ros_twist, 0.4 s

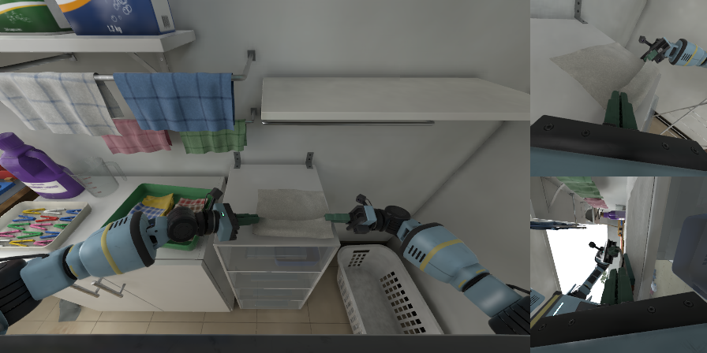R 480 -205 910, 4 100 0, 25 -1 -97, 2. L 470 34 919, 33 -86 -39, -89 -42 19, 2. Base. Head 0 43. Camera 152 0 1397, 73 0 -68, 0 -100 0

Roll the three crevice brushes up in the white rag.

right_twist: {linear: {x: 0.001, y: 0.000, z: -0.001}, angular: {x: 0.00, y: 0.01, z: 0.00}}
right_gripper: {position: 0.012}
left_twist: {linear: {x: 0.000, y: 0.000, z: 0.000}, angular: {x: 0.00, y: 0.00, z: 0.00}}
left_gripper: {position: 0.013}
cmd_vel: {linear: {x: 0.000, y: 0.000}, angular: {z: 0.000}}
head: {pan: 0.00, tilt: 0.00}
